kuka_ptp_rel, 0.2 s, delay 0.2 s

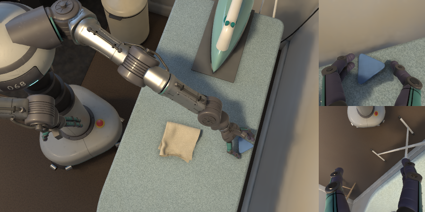R joints 141 -5 55 95 -34 -61 -22, 273 42 982, 0 0 -100, 0 100 0, 83, tips 0 -50 96, 8 49 97, -8 49 97. L joints 99 24 -28 37 51 -16 52, 518 484 896, 66 40 -64, 43 -90 -12, 53, tips 0 34 96, 8 -31 97, -8 -31 96. Torso joints 288. Camera 583 182 1843, -29 14 -95, 44 90 0

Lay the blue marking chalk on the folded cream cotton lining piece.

R: PTP_REL {A1 -0.06, A2 -0.05, A3 -0.01, A4 -0.12, A5 0.00, A6 -0.05, A7 -0.04}
L: PTP_REL {A1 -0.30, A2 0.01, A3 0.39, A4 0.04, A5 0.09, A6 0.36, A7 -0.25}
L: GRIP(49.5)
L: SET_thumb({thumb_x 0.0, thumb_y 1.7, thumb_z -0.1})
L: SET_index({index_x 0.0, index_y -1.9, index_z 0.4})
L: SET_middle({middle_x 0.0, middle_y -1.4, middle_z 0.0})
